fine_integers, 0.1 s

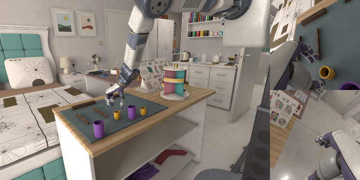R 370 -390 542, 0 0 -100, 100 0 0, 96, tips 15 -12 123, 21 106 124, 4 106 125, -13 107 122, -28 104 102. L 384 578 91, 0 0 -100, -86 -50 0, 48, tips 15 -15 124, 23 -78 125, 6 -79 125, -10 -40 66, -22 -39 59. Base. Camera -324 876 403, 82 -49 -29, -51 -86 -3
36999,-38985,54238,-22207,-22218,3,9600,1495,-1204,12306,2111,10565,12424,395,10632,12532,-1254,10668,12163,-2812,10436,10222,38384,57822,9093,27238,-15632,41,4813,1479,-1535,12419,2328,-7841,12519,585,-7854,12486,-979,-4008,6609,-2166,-3917,5933,0,0,0

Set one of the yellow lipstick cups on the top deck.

37003,-38984,54238,-22205,-22221,3,9600,1492,-1201,12307,2112,10562,12425,393,10631,12533,-1256,10666,12164,-2813,10435,10223,38367,57819,7192,27230,-15638,29,4837,1492,-1511,12419,2325,-7847,12516,582,-7859,12482,-985,-4018,6555,-2148,-3919,5940,1,3,3
